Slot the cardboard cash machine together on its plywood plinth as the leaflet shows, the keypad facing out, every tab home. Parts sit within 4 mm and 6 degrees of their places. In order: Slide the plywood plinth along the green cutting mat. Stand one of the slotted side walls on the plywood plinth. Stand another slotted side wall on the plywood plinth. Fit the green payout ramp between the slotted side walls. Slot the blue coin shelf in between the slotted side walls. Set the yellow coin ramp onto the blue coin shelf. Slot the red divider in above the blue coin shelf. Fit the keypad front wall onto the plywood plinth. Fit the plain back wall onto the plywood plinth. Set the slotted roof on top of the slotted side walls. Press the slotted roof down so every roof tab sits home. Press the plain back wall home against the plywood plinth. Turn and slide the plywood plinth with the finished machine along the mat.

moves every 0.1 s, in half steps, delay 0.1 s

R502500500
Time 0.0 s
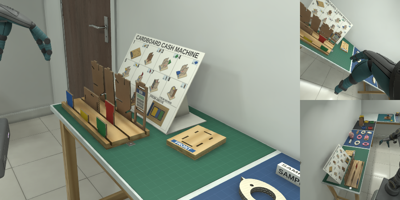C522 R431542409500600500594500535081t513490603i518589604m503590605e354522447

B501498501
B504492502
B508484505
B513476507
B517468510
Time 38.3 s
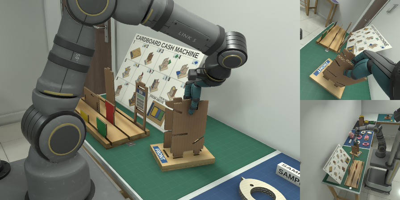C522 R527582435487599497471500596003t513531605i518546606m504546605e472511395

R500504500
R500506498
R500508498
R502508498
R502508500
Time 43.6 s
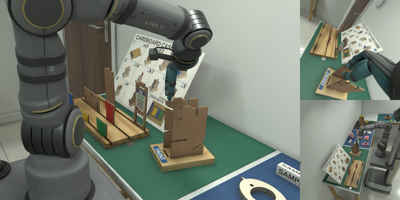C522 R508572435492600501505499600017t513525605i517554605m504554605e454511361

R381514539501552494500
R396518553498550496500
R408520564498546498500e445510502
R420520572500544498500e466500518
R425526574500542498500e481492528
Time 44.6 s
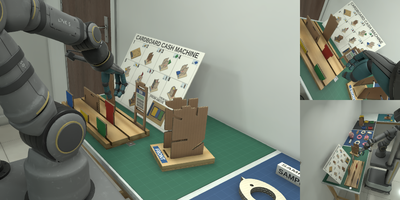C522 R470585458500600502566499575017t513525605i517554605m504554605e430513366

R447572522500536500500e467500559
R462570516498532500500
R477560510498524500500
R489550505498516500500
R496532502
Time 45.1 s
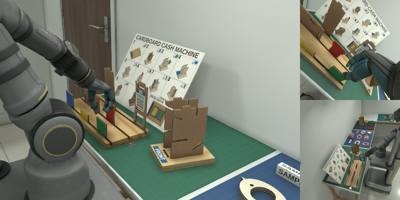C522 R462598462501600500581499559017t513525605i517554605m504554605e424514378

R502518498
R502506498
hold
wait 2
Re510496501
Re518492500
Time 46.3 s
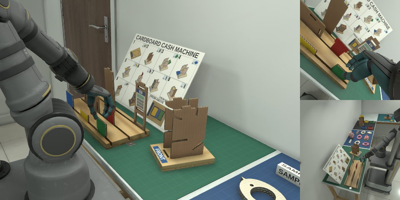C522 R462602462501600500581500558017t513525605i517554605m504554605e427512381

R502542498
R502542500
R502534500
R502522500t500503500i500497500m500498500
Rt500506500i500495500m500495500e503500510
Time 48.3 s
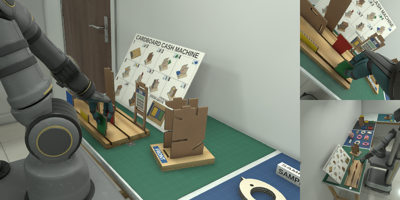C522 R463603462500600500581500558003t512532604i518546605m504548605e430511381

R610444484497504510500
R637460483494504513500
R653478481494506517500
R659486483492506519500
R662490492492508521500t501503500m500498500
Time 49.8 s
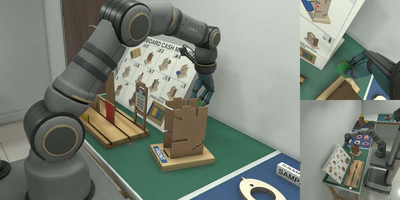C522 R539593467447583481574556538003t513531605i518546605m504547605e493528409

R560534416477514540500
R539532424480512536500
R523530436483510530500
R505526456487508523500
R491522471490506515500
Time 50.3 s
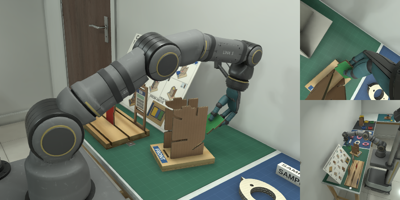C522 R549600451426562476559578521003t513531605i518546605m504547605e505544411

hold
hold
R498500498
hold
hold
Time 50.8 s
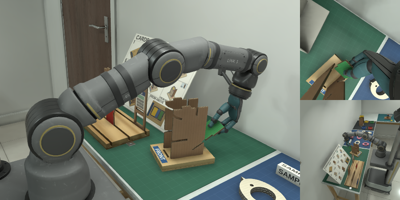C522 R548602449422558475555581517003t513531605i518546605m504547605e505544410

R498500502493498507500
R496502502489496513500
R496502502489496513500
R496502500
R496500498
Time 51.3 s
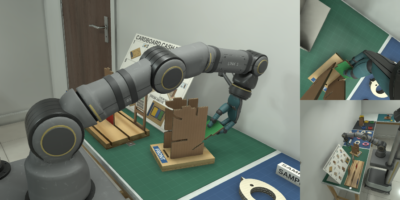C522 R547602449420552471550585514003t513531605i518546605m504547605e507550413

R494502499
R492502497
R490506497
R487508494
R483510494
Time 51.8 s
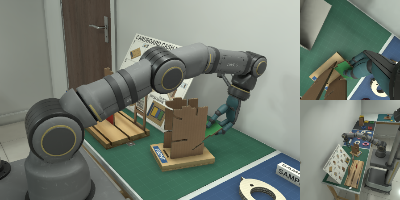C522 R545603448419552471550586514003t513531605i518546605m504547605e506547412

R481512494
R481514492
R483512494
R487508494
R490504497
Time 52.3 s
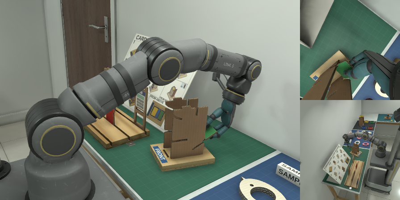C522 R542606447419552471550586514003t513531605i518546605m504547605e504542410

R492504497
R492504497
R492504497
hold
hold
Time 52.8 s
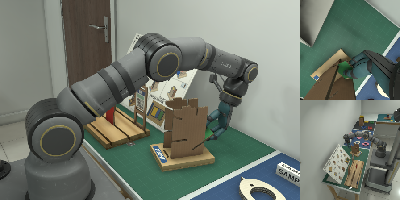C522 R540607447420552471550586514003t513531605i518546605m504547605e503540410

hold
hold
hold
R498500498
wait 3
Rt501506498i500497499m500498499
R498500500t501511496i499493498m500496498
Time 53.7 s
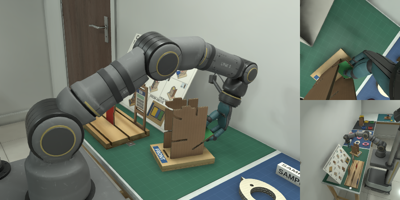C522 R540607446419552471550586514003t513532605i518546605m503547605e503540410

R496502500t502518493i499489496m500494497
R494506497t502519492i499487495m500493497
R489512495498500500500t502519492
R481516494m501493497
R477518491
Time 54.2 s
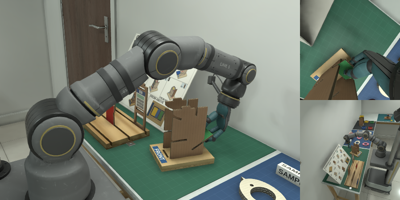C522 R538608446419551471550586513000t513532605i519545605m503546605e503539410

R475518491
R475518491
R475518493
R479516494
R484512496
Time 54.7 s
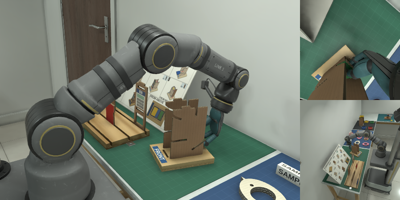C522 R533612444420552470550586513000t513532605i519544605m504545605e501535408

hold
hold
R498502500
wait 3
R498500500t502516494i498492497m500496498
Rt501505498i499497499m500499499
Rt500499500i500501500m500501500
Rt500499500m500501500
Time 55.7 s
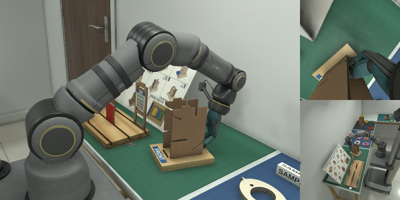C522 R532612444420552470550586513002t513531605i519545605m504546605e500535408

Rt500498500i501502500m500502500
R500498498t500498500i501502500m500503500
Rt500495500i500507500m500506500
Rt500495500i499507500m500506501
hold
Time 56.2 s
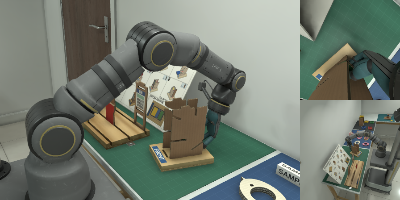C522 R532612444420551470550586513013t513526605i519551605m504552605e500534408

Ri499503500m500503500
hold
Ri499501500
R502498500
R512492503
R525482507t500501500
R543470513498504498500
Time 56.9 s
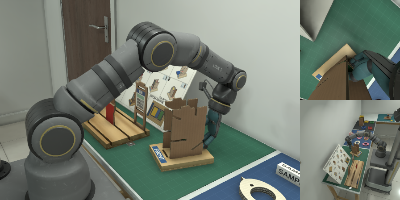C522 R533611445420551470550586513018t513524605i518554605m504554605e501535408

R553458514497508494500
R555442514494522483500
R549430509489536475500
R540418504484548466500
R528412501480554464500
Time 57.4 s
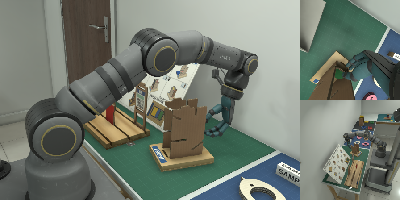C522 R544599448422560481561579498017t513525605i518554605m504554605e501537410

R516410498480554464500
R507412495480554464500
R497414494478554465500
R487418492476554465500
R472426495475554467500
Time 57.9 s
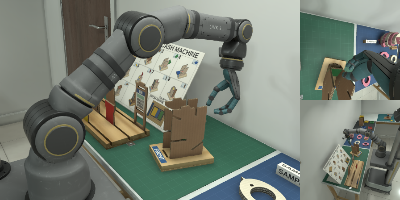C522 R546582447437578499571557460017t513525605i518554605m504554605e492527410

R456438493476554465500
R442454496473554467500e439456491
R432470494473554467500
R428482496473554467500
R428490498473552467500
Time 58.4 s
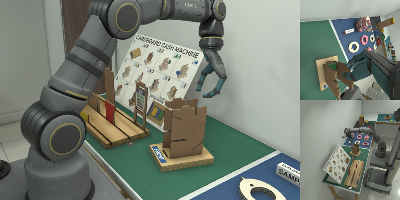C522 R535573447459591504559530425017t513525605i518554605m504554605e479518409

R434492501473548469500
R441494504475544473500
R455500507479538475500
R467506508482532480500
R481516508487524487500
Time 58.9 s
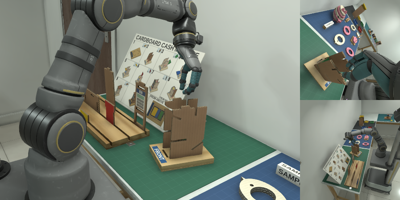C522 R523572447480598498537505407017t513525605i518554605m504554605e472516411

R491522505491516491500
R498518502
hold
R502502498
hold
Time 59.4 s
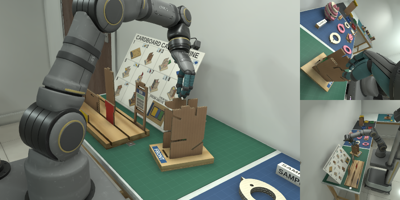C522 R522575448483598495530500405017t513525605i518554605m504554605e472517413

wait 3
R502500498
hold
hold
R502508500
R500516500
R500528502
R500534504
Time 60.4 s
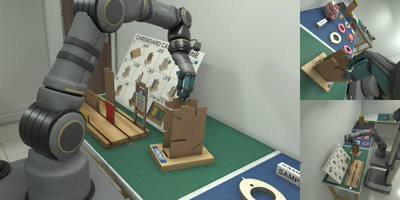C522 R522578448483598495530500405017t513525605i518554605m504554605e473517413

R499534506
R497530508
R497518510
R497510512
R499502512
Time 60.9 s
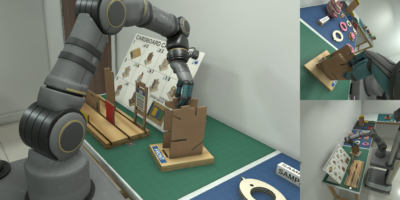C522 R522583450483598495530500405017t513525605i518554605m504554605e474519415

R499500508
hold
hold
R503496492
R506494487
R506494487
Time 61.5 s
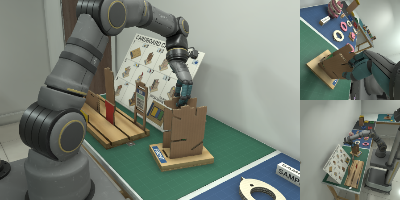C522 R522583451483598495530500405017t513525605i518554605m504555605e474519415

R503496490
hold
hold
hold
R502480498
R500458500500498500500
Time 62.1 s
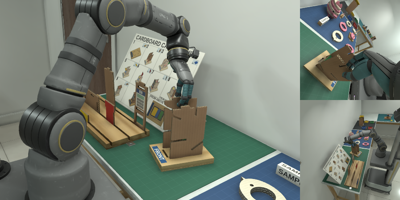C522 R522582449483598495530500405017t513525605i518554605m504555605e473518415

R496428502502492500500
R485414506502484498500
R453424521505470494500
R417448537505458492500
R389484554505448492500
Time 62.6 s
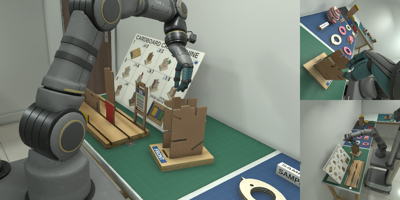C522 R518568451486599495540501409017t513525605i518554605m504555605e468514410

R378510565505444492500
R379524573505442492500
R381528579505442492500
R382528582505442494500
R384528584505442494500
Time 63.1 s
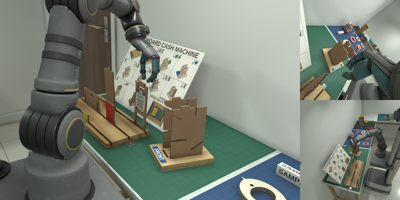C522 R493571466494600494574500433017t513525605i518554605m504555605e459512408

R386528586505442494500
R388526586504442496500
R388526588504442496500
R390526588502442498500
R389526590502442498500
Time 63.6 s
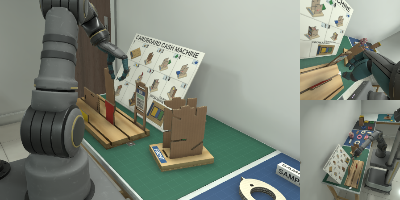C522 R469576484500600495595498469017t513525605i518554605m504555605e453515416

R391526591502442498500
R395528595504442498500
R401530598504440500500
R412532605504440500500
R427534611504442502500
